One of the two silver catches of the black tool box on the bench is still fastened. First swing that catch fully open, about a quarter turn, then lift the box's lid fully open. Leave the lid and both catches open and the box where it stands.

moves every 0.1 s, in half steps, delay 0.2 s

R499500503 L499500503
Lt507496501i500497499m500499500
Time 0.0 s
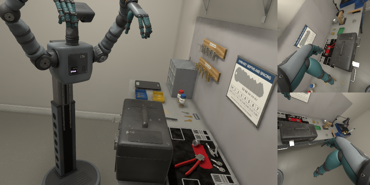C522 R430524468500600500571500430096t515488623i521606624m504606625r487607622l472604602e364522484 L500531496500600500429500570096t515512623i521394624m504394625r487393622l472396602e479523567

Lt537473501i501491496m500491499r500496499
Lt558443487i503475486m500478495r498487495l497496497
Lt552417467i505469479m500461482r496472485l494491493
Lt512411453i505469475m500464479r496469480l490484486
Lt487436463m500480487l491484485
Li501497496m501493493r499491492l494492492
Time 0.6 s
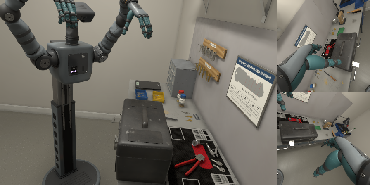C522 R430524468500600500571500430096t515488623i521606624m504606625r487607622l472604602e364522484 L500531496500600500429500570075t573462613i524373613m504371620r486380616l470394601e479523566

Lt488489495i500501501m501501501l497497497
Lt493502505i501510510m500524515r500513510l499501500
Lt491510513i502518514m500581514r503556520l502525513
Lt483517516i503524516m501605474r506596494l511567505
Lt474517513i502518510m501581446r506589454l516578472
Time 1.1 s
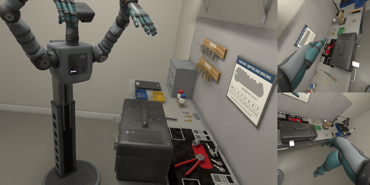C522 R430524468500600500571500430096t515488623i521606624m504606625r487607622l472604602e364522484 L500531496500600500429500570022t559401580i527365606m504364615r483365607l461383592e479523566

Lt478510506i501508504r505549439l513554453
Li500505501l507517459
Lt491506497i501501500m500500493l503500484
Lt500506496i501499499m500499494r500499496l501500494
Rt507504501i500503499m500501500 Li501497498l500499496
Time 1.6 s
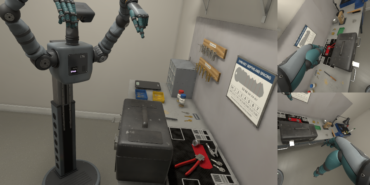C522 R430524468500600500571500430096t515488623i521606624m504606625r487607622l472604602e364522484 L500531496500600500429500570000t533415599i528391623m505460570r490463563l478464562e479523566

Rt537527501i501509496m500509499r500504499 Lt500502499i500497498l500499497
Rt558557487i503525486m500522495r499513495l497504497 Li500496497
Rt552583467i505531479m500539482r497528485l494509493 Li500496497
Rt513589453i505531475m500536479r495531480l490516486 Li501496497
Rt487564463l491516485 Li501496497
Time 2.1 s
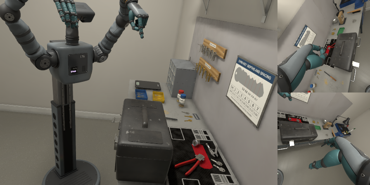C522 R430524468500600500571500430083t562523620i523621617m504622623r487615619l471605602e364522484 L500531496500600500429500570000t533422595i528394624m505459564r490462559l478463555e479523566

Ri501503496m501508493r498509492l494508492 Li501496497
Rt486511496i500499501m501499501r500503497l497503497 Li500496497
Rt495497506i501490510m500473518r501489509l499499500 Li500496497
Rt491490513i502482514m500416515r503441520l502475513 Li500496497
Rt483483516i503476516m501394473r506401493l511433505 Li501496497
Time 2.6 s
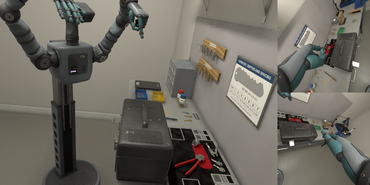C522 R430524468500600500571500430030t561600576i526640602m504651604r483642601l462617592e364522484 L500531496500600500429500570000t533422595i528394624m505459564r490462559l478463555e479523566

Rt474484512i502482510m501419445r506411452l516422472 Li501496497
Rt477489505i501492504r504453439l513446453 Li501496497
Rt484495501i500495501m500496478l507483459 Li500496497
Rt491494496i501500500m500500493l503500484 Li500496497
Rt501494496i501501499m500501495r500500496l501500494 Li500496497
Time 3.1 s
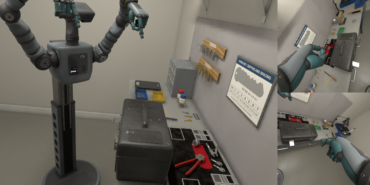C522 R430524468500600500571500430000t542585599i528611622m505539573r489537572l476537574e364522484 L500531496500600500429500570000t533422595i528394624m505459564r490462559l478463555e479523566

R496506500500498496500t500497500i501502498l500501496 L496502500499500498500i501496497
R494516497501498490500t500498500i500502498l500501497 L492508493496500498500i501496497
R488534491505494484500t500499499i500503498 L486518483494498494500i501496497
R487552485507492475500i500504497 L480528472491496492500i501496497
R487566482507490468500i500504497 L475536464490496490500i500496497
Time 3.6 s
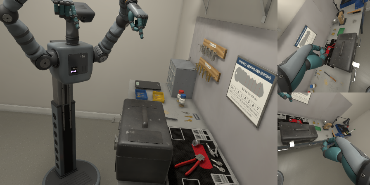C522 R430527467505600501572497431000t533578595i528606624m505540564r490537558l478537555e358526480 L499532494501600498429502570000t533422595i528394624m505459564r490462559l478463555e479523567

R490572483509490467500i501504497 L474540462490498490500i500496497
R494576485512488468500i501504497 L476542461491498492500i500496497
R499580487512488468500i501504497 L477544460491496492500i501496497
R505584488512490468500i500504497 L478548457491496492500i501496497e492500482
R507588489512492468500i500504497 L477552456491496492500i501496497
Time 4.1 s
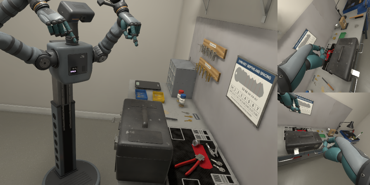C522 R428544463530595510575483436000t533578594i528606624m505540564r490537558l478537555e344545470 L493541485510599491427513568000t533422595i528394624m505459564r490462559l478463555e481524567

R509590492513492470500i500504497 L477552456491496492500i500496497
R515592494514490469500i501504497 L478556453491498492500i500496498
R519596494515492471500i501504497 L480560452491498492500
R522598494515492471500i501504497e480598530 L480562449492496493500
R527598499517494470500i500503498 L479564447493496495500
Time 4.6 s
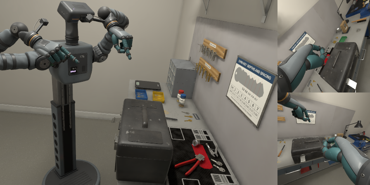C522 R432568460555579525573468440000t533578594i528606624m505540564r490537558l478537555e334578466 L487556471518597483427525563000t533422595i528394624m505459564r490462559l478463555e478525560

R530598499518496471500i500503498 L480566449494496494500e475520443
R535596501516496472500i500504497 L483566450494498494500e475526440
R535592501517496474500i501504497 L484564452494498494500e494542437
R538590502520500475500i501504497 L485566453e508560433
R540590502518502476500i501504497 L485568453496496498500e508574433
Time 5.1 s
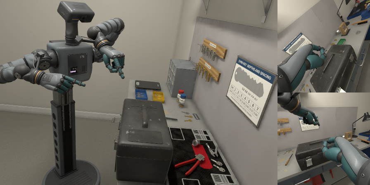C522 R442596459573554542566458438000t533578594i528606624m505540564r490537558l478537555e330601474 L482575454525594478427534559000t533422595i528394624m505459564r490462559l478463555e473532543

R545592507519502477500 L488568454e503582436
R552590514521502476500i500504497 L489568456499498498500e499586441
R557586516524506477500i500504497 L491570459500498500500e492588445
R561580518524510477500i500504497 L490572462501498502500e484586452
R561570518523512480500i501504497 L493568467504498502500e476580458
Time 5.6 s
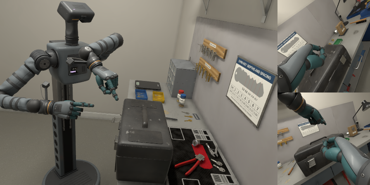C522 R453618459583529548556457429000t533578594i528606624m505540564r490537558l478537555e342626484 L479593441528593477426536557000t533422595i528394624m505459564r490462559l478463555e474549529

R564558519523514480500i501504497 L497562474506498503500e475576468
R558544518521518484500i501504497 L501554481506498503500e476566477
R550528515518518487500i501504497e565522553 L503542489505498504500e479548484
R536514512513514490500i500504497 L502528496505500504500e485534490
R523506508508510493500i500504497 L501516502e492520493
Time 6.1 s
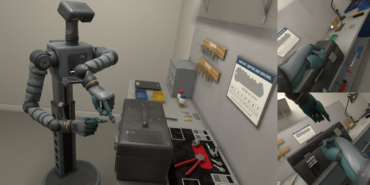C522 R470635463591502541539465415000t533578594i528606624m505540564r490537558l478537555e367645506 L478611432525595483424531557000t533422595i528394624m505459564r490462559l478463555e469570520

R512502505503506498500i500504497 L500506504501500502500e495512496
Ri501504497 L500500504
Ri501504497
R499498503500500500500i501504497
Ri500503498
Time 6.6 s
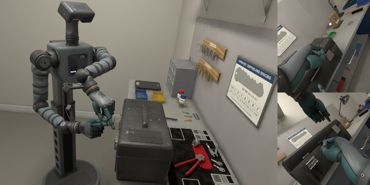C522 R476637464594494533530470410000t533578594i528606624m505540564r490537558l478537555e374647513 L478615431523596485423527557000t533422595i528394624m505459564r490462559l478463555e467574518

Ri500503498
Ri500504497
R500498504i501504497 L499498507
R498498505i501504497
Ri501504497 L501498506
Ri501504497
hold
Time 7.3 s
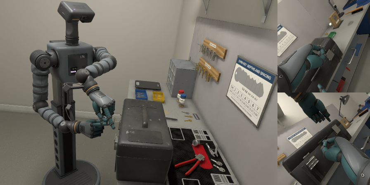C522 R476636465594494533530470410000t533578594i528606624m505540564r490537558l478537555e374647513 L478615432523596485423527557000t533422595i528394624m505459564r490462559l478463555e468574519

Ri500504497
Ri500504497 L502502503
Ri500504497 L509506504
Ri501504497 L515516503
Ri501504497 L516526500
Ri501504497 L512532500
Ri500504497e502498496 L505530504e497530499
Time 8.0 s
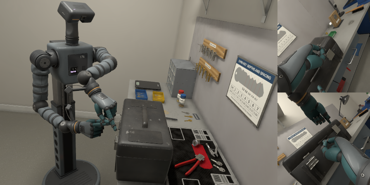C522 R476636465594494533530470410000t533578594i528606624m505540564r490537558l478537555e374647513 L480618431523596485423527557000t533422595i528394624m505459564r490462559l478463555e469575519

Ri500504497 L501526506
Ri500504497 L500522504
Ri501504497 L498520504i501497498
Ri501504497 L498526504i501497497
Ri501504497 L495528503
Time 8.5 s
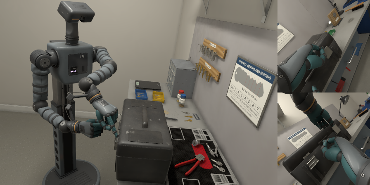C522 R476636465594494533530470410000t533578594i528606624m505540564r490537558l478537555e374647513 L481625431524596484423529557000t533422595i528391623m505459564r490462559l478463555e469581519

Ri500504498 L492526502i502501498
R504500500 L488512502i501502499
R502498503 L483502507i501502500
R505498504 L481496506i501501500
R510500501 L482488505502502503500i501501500
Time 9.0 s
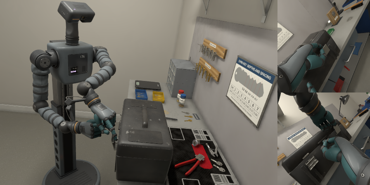C522 R477636464594494533530470410000t533578594i528606624m505540564r490537558l478537555e374647512 L480629431524596485423528557000t533422595i529387619m505459564r490462559l478463555e468584518

R516500500 L487486505i500504502
R520500498 L490494506501502502500i499503502
R513500499 L494500506
R505498502 Li499500501
L498500504
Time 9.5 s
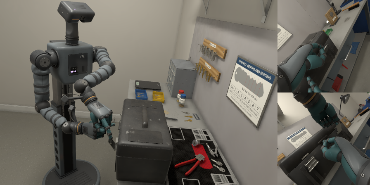C522 R480637464594494533530470410000t533578594i528606624m505540564r490537558l478537555e377647512 L475628431522597485423526558000t533422595i529391621m505459564r490462559l478463555e467583518

hold
hold
hold
R505502502 L498502505503508501500
R510502501 L497506506504516502500
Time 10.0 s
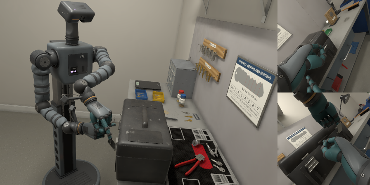C522 R481637464594494533530470410000t533578594i528606624m505540564r490537558l478537555e378647511 L475628431522597486423526558000t533422595i528390621m505459564r490462559l478463555e467583518

R513502502 L495516507505516504500
R515502503 L493526508504514502500
R514500501 L495530507503512501500
R512500500 L501530506503510501500
R510500501 L504524507503506501500
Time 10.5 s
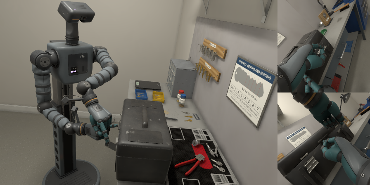C522 R484637463594494533530470410000t533578594i528606624m505540564r490537558l478537555e381647511 L474632432518597487431522568000t533422595i529390621m505459564r490462559l478463555e471585520

R508498502 L506518506501504502500i500499500e502522503
L503516505
L500514504
R501500502 L502514503i500501500
Li501501500
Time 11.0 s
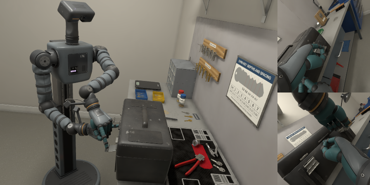C522 R486637463594494533530470410000t533578594i528606624m505540564r490537558l478537555e383646510 L474638433517598486434522572000t533422595i529388621m505459564r490462559l478463555e472589521

L504510502504500502500i501502501
Li501504501
Li500506502
hold
R501496502
R504492502
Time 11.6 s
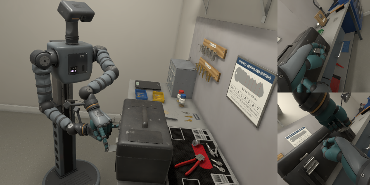C522 R486637463594494533530470410000t533578594i528606624m505540564r490537558l478537555e384646510 L474638432517597485435523572000t533422595i530386619m505459564r490462559l478463555e472590521

R504486502 Li499507503
R502480503i501504497
R502478503i502505496 Li499508503
R502474503499500498500 Li499509503
R505472504i504507494 Li499510503
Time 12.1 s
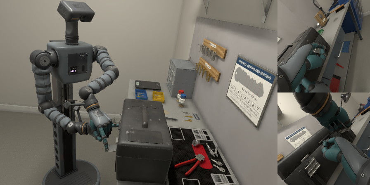C522 R486635463594494533530471409000t533578594i524605625m505540564r490537558l478537555e382646509 L474638432518597485435523572000t533422595i529387620m505459564r490462559l478463555e472590521

R506470506 Li499510504
R506466506i508508496
R506466503i511508497
R506470503i512508497 Li499511504
Ri509509497
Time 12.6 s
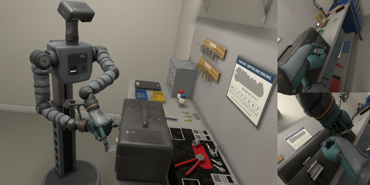C522 R486632463595495532529473408000t533578594i519604621m505540564r490537558l478537555e380646507 L474638432518597485435523572000t533422595i529388620m505459564r490462559l478463555e473590521

R501496502i508505499
Ri506503500 L501510506i498511504
Li498512504
hold
R504494502i502499501 L500496509
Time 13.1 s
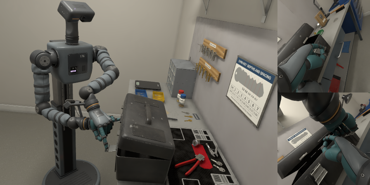C522 R487629463594494533530470409000t533578594i533613619m505540564r490537558l478537555e381646505 L474638432518597485435523572000t533422595i529388621m505459564r490462559l478463555e472590521

R507490505497498499500 L499478510505496504500
R514478508496494500500i501501500 L500446512503492501500i498510502
R519468510496492500500i501499501e500492452 L500412516500490500500i500499499
R529458511496490500500i497498501 L505398525498488501500i501492497
R535452510496488500500i496497502e507488455 L516400532497486499500i501491497e515444505
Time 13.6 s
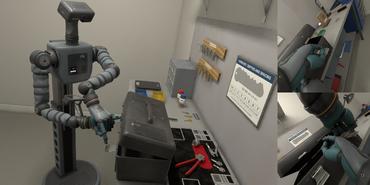C522 R489626463594494535531469410000t533578594i535614619m505540564r490537558l478537555e381645503 L474630433518597487432522570000t533422595i527401624m505459564r490462559l478463555e473587521

R540448505495486503500i494496502e513468414 L528406537496486498500i501494498e520440511
R536438498494486501500i498498501e510454396 L539412545496484498500i500497499e525438520
R531438494491488500500 L549424546498484497500e531450526
R535440496493488499500i499499500 L561436546498484497500i500499500e533464530
R536448498493488499500 L567452540497484499500
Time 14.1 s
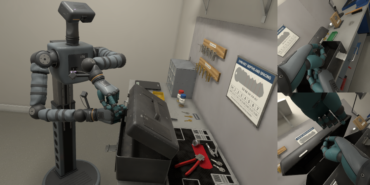C522 R499610463589496546541464416000t533578594i529609622m505540564r490537558l478537555e385636480 L483602443522597486423526558000t533422595i529391621m505459564r490462559l478463555e482569526

R534458499494490501500i500501499 L563466531497486499500
R523472501496494500500i501502499 L545480518499492498500
R512484500 L527488510499496498500
R504492502500498500500 L510494506
Ri501502500
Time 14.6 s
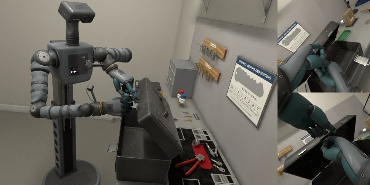C522 R506601462585498552547461421000t533578594i528609621m505540564r490537558l478537555e392629471 L497594449524596487418527550000t533422595i529391621m505459564r490462559l478463555e488565532

Ri501501500
R499498503i501501500
hold
hold
Li500499500
L499500503
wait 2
L506496503500498500500
L516490505497498499500
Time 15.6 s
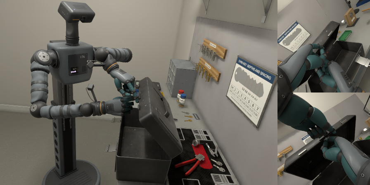C522 R507600462585498553548461421000t533578594i529610622m505540564r490537558l478537555e392628471 L497594449524596487418528549000t533422595i529390622m505459564r490462559l478463555e487565532

R493500504 L538478506495496496500
R485502506i499500500 L559468506492494493500i500498499
R471502505 L578464504489494493500
R455502505 L591466502489492493500i499498499
R438502505 L599476501489492493500
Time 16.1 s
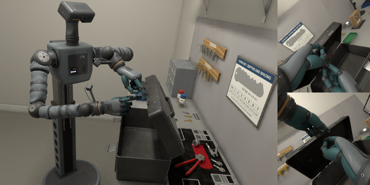C522 R503601463585498553548461421000t533578594i529610621m505540564r490537558l478537555e388629470 L510588449529594483417534545000t533422595i529390621m505459564r490462559l478463555e490564534

R427498505 L598488499488492491500i499500500
R416492506 L596502499488492491500i500501500
R413490508 L591512499490494490500
R426488507 L572518501491494492500
R444488507 L549518502493496495500
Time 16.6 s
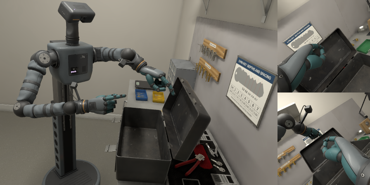C522 R485601463585498552548461421000t533578594i528610621m505540564r490537558l478537555e373629470 L535585448536590477417543535000t533422595i528390621m505459564r490462559l478463555e491566535

R465490506 L529512502495498496500
R481494504 L515508503
R493496504
L500500504
hold
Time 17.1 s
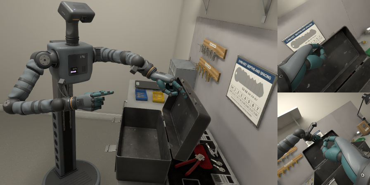C522 R474599464585498553548461421000t533578594i528610621m505540564r490537558l478537555e360628472 L545588447540588474418547531000t533422595i528390621m505459564r490462559l478463555e490569533

L498500505
L494500506
L481498506e501492502
L462494506
L432486506
L407484507
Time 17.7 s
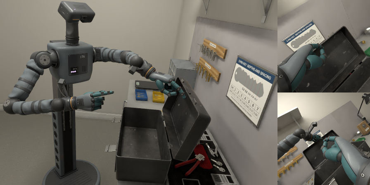C522 R474598464585498553548461421000t533578594i528610621m505540564r490537558l478537555e360628473 L542588447541588474418548531000t533422595i528390621m505459564r490462559l478463555e491568535

L402482505
L405484503
L429488504
L456492504
L480494505
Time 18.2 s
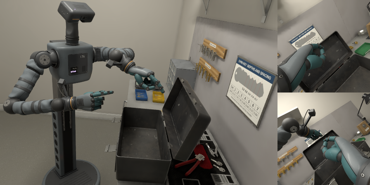C522 R474598464585498553548461421000t533578594i528610621m505540564r490537558l478537555e360628473 L519584447541587474418548531000t533422595i528390621m505459564r490462559l478463555e491565535

hold
hold
hold
hold
hold
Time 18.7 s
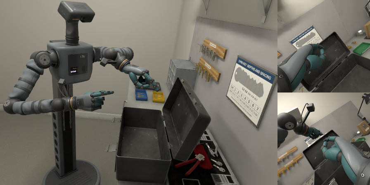C522 R474598464585498553548461421000t533578594i528610621m505540564r490537558l478537555e360628473 L515583447541588474418547531000t533422595i528390621m505459564r490462559l478463555e489564534

hold
hold
hold
hold
hold
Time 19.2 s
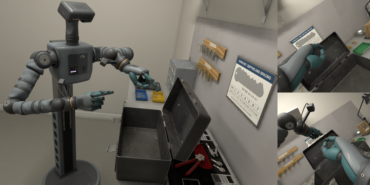C522 R474598464585498553548461421000t533578594i528610621m505540564r490537558l478537555e360628473 L515583447541588474418547531000t533422595i528390621m505459564r490462559l478463555e489564534

done
